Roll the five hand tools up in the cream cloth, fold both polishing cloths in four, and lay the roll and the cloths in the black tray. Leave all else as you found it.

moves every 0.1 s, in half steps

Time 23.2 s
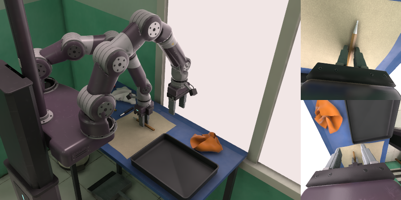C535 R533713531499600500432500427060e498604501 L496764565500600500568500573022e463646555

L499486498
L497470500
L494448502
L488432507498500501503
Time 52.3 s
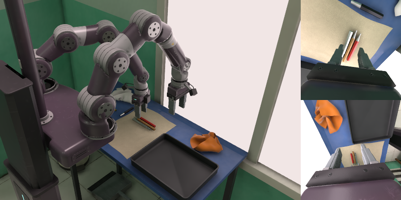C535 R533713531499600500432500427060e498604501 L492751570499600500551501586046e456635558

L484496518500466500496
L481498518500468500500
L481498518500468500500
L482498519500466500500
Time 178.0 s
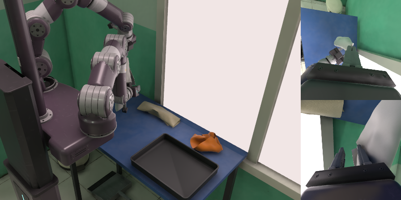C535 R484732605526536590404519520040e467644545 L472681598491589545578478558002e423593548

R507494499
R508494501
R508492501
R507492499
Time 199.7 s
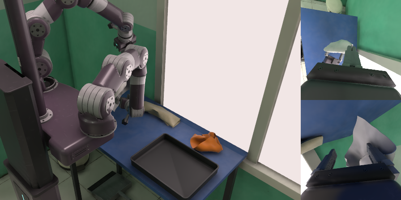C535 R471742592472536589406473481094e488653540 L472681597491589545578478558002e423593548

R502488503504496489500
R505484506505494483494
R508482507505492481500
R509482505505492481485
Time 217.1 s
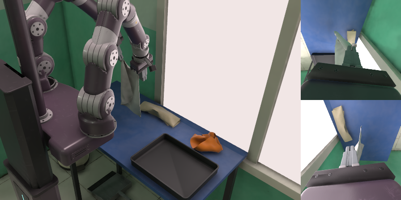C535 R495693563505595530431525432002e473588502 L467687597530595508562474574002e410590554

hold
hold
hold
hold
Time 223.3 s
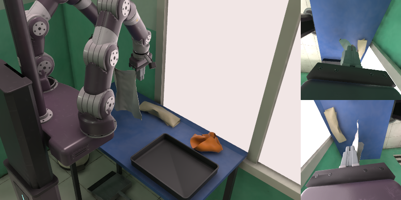C535 R491691560497598521430513429002e473588502 L456697592512599501567492573002e413592557

R469518496493498501500 L467518500498500504500
R465520494493498501500 L462520500499500506500
R464520496493498501500 L462520500499500506500
R462522494493500501500 L462520500499500506500
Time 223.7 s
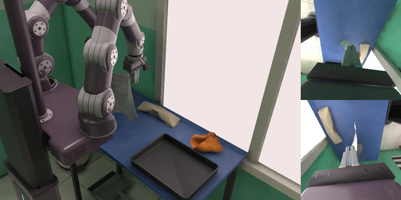C535 R484696560496599515431509428002e470590505 L448701593509600499568494573002e412593558

R462522494493500501500 L460520498
R464520496491498502500 L460520498499500506500
R465522494491498502500 L462520500499500506500
R469526493491498502500 L466526499499502506500
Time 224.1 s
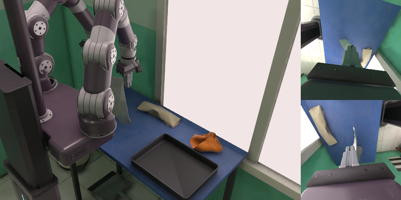C535 R476701559496600509432504427002e468592510 L440706593505600498568497573002e410594560

R474530493493498501500 L473528498499502506500
R488536491496500501500 L486528495
R504538489 L498526494
R516536488 L509524493
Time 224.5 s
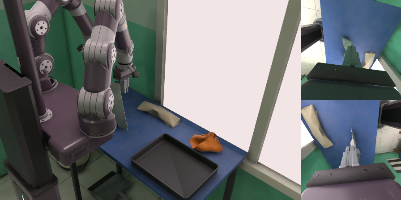C535 R474709558495600505432500427002e468596515 L436713593503600498569500573002e412597564

R521534488 L518524491
R523532490 L521522491
R524532492 L522520493
R526532495 L525518496
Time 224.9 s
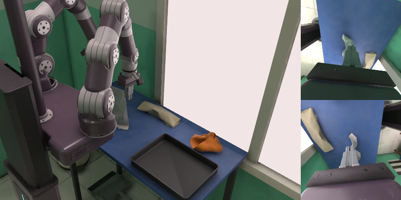C535 R479717556495600505432500427002e472600519 L441718592503600498569500573002e416600566

R529530495 L525518496
R529528495 L526516497
R529528495 L527514499
R530528497 L527514499
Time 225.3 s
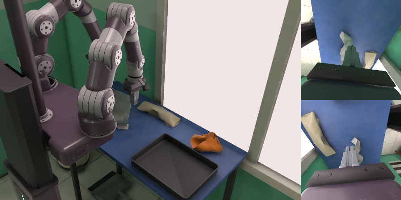C535 R485724556495600505432500427002e477605522 L447722592502600498569500573002e421604568

R532528498 L528514501
R531528501500500500500 L530514502
R531526504 L529516505
R532524505 L531516507
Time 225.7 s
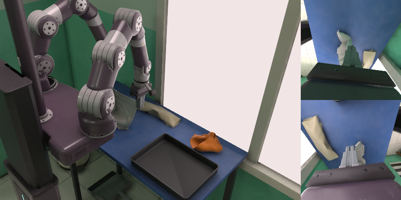C535 R492730556495600505432500427002e483611525 L453726593502600498569500573002e426608569

R532524508 L532516508
R532524508 L531516511
R531522511 L530516512
R531522514 L530518515
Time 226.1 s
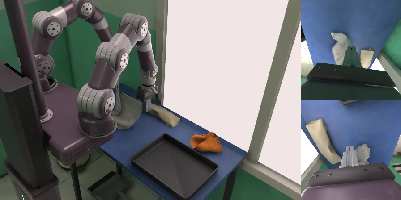C535 R499735559495600504432500427002e488617527 L460730595502600498569500573002e431613572

R530522515 L528518516
R526522517 L526518517
R525518516 L525516519
R519512511 L518512514
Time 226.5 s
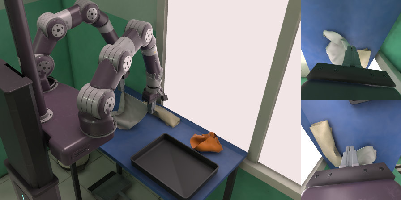C535 R506741563495600504432500427002e492623529 L466734600502600498569500573002e435619574

R511508507 L511508507
L504502502
R500498500
R499498498
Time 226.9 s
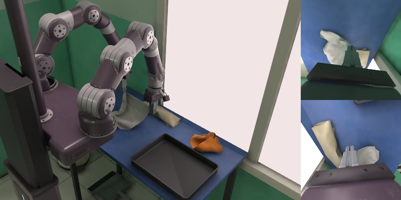C535 R507742564495600505432500427002e493625530 L468735601503600498569500573002e436621575

hold
hold
R496492495 L496492495500504500500
R493482491 L493482491500510500500
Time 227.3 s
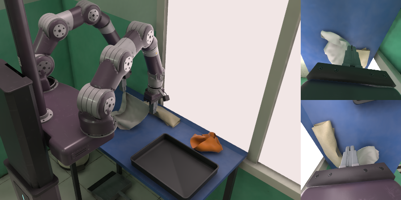C535 R507741563495600505432500427002e492624530 L468734600503600498570500571002e436620575

R486468485 L488470484500518500500
R481456482 L482460481500526500500
R480448480 L480454478500530500500
R480448480 L480452478500532500500
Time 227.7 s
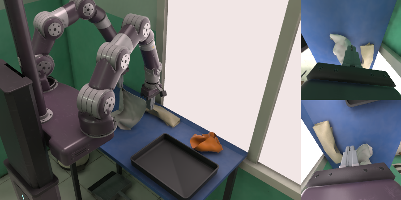C535 R503731560495600505432501427002e489616526 L464726596503600498583499556002e432613571

R478448479 L480452478500532500500
R477450477 L480454475500532500500
R477452474 L478458472500532500500
R473456473 L475462471500534500500
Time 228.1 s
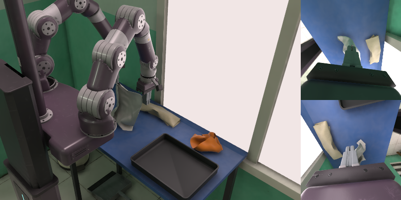C535 R498721555495600505432501427002e485606520 L459716591503600498594498534002e426604566

R472462471 L474466470500534500500
R471468469 L473472468500532500500
R470472468 L471476467500532500500
R469476466 L470478465500532500500
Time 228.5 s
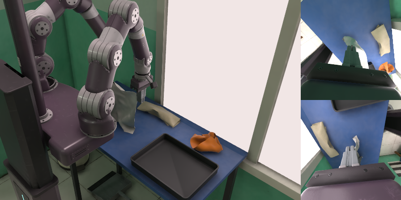C535 R492714548495600505432501427002e480599513 L453711584503600497600497510002e420598560

R467478465 L469482463501532502500
R467478465 L469484463501532502500
R467478465 L469482463500532500500
R467478465 L468482462500532500500
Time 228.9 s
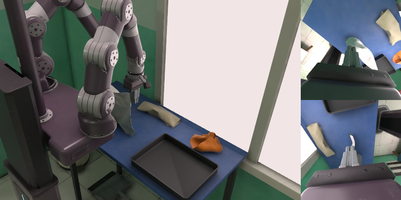C535 R485710541495600505432501427002e475593507 L447707577502600498599497485002e414594553

R467478465 L468482462500532500500
R467478465 L469482463500532500500
R467480465 L470484465500532500500
R470480468 L471484467500530500500
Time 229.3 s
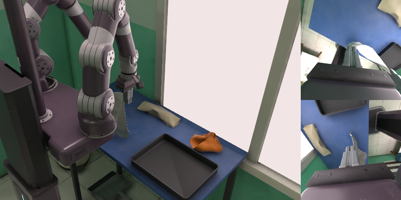C535 R478706533495600505432501427002e470588500 L440703569502600498592497462002e407590547

R477484477e488490481 L479488473500522500500e485482487
R485490484 L486492483500514500500
hold
hold
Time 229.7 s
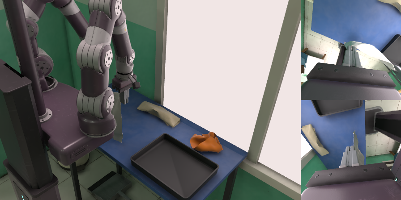C535 R475704531495600505432500427002e467586496 L438702566502600498588497453002e405587544

hold
L499498498
hold
hold
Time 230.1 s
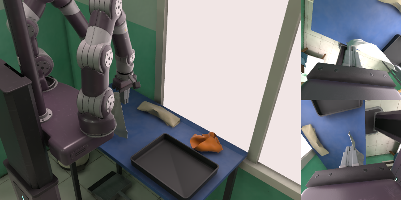C535 R475704531495600505432500427002e467586496 L438702566502600498589497454002e405587544

hold
hold
hold
hold
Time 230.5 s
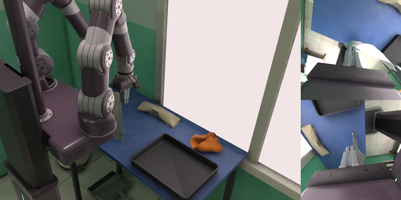C535 R475704531495600505432500427002e467586496 L438702566502600498589497454002e405587544

hold
hold
hold
hold
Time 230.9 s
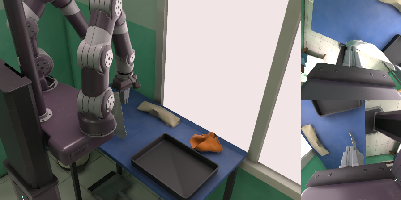C535 R475704531495600505432500427002e467586496 L438702566502600498589497454002e405587544

hold
hold
hold
hold
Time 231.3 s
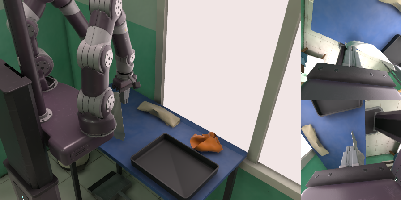C535 R475704531495600505432500427002e467586496 L438702566502600498589497454002e405587544

hold
hold
hold
hold
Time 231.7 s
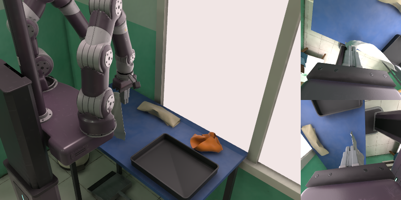C535 R475704531495600505432500427002e467586496 L438702566502600498589497454002e405587544

hold
hold
hold
hold
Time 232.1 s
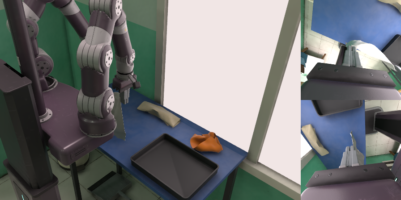C535 R475704531495600505432500427002e467586496 L438702566502600498589497454002e405587544

hold
hold
hold
hold
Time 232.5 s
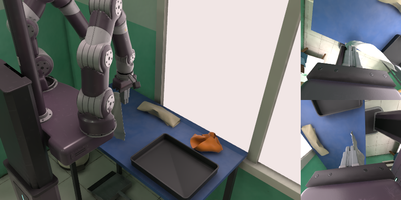C535 R475704531495600505432500427002e467586496 L438702566502600498589497454002e405587544

hold
hold
hold
hold
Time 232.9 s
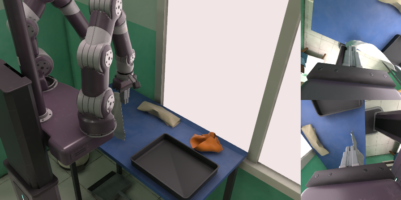C535 R475704531495600505432500427002e467586496 L438702566502600498589497454002e405587544

hold
hold
hold
hold
R500504500 L500504500
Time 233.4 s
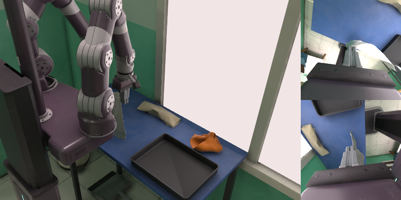C535 R475704531495600505432500427002e467586496 L438702566502600498589497454002e405587544

R503512500 L502510503
R508526504 L505520509499502498500
R513534510 L505528513
R518536516 L510528520
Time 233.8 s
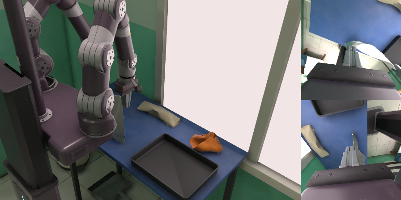C535 R478710532495600504432500427002e470589502 L439707569503600497588496453002e409590548

R520532520 L518526524
R526528523 L523522526
R527524525 L525520529
R525522526 L525520529
